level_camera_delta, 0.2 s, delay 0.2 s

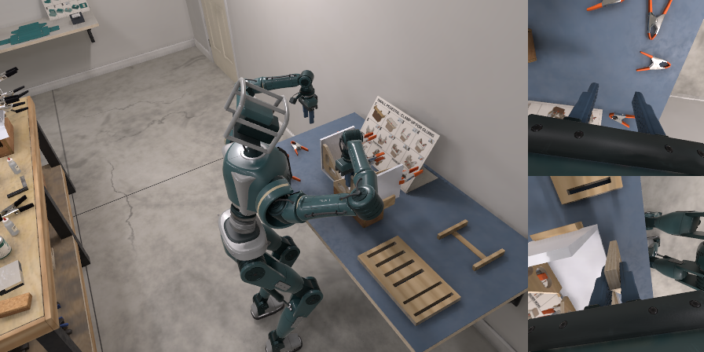R 203 1090 1184, -1 100 1, -90 0 -44, 13. L 83 1113 1687, 1 100 0, -37 0 93, 50. Base. Camera 2163, -8 65 76, 99 12 0

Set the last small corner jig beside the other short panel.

R538509517501500500487 L500500500 B500500500
